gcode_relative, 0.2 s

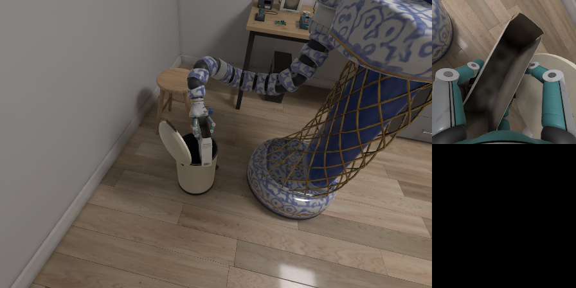R 585 212 523, -27 54 -80, 91 42 -2, 62, tips 0 -46 147, 30 19 146, -31 17 146. Camera 427 887 1249, 8 -66 -75, -98 -20 8

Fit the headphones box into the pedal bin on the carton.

G91 G1 X17.3 Y-21.2 Z-3.8 A-1.5 B-0.7 C0.2 S47.1
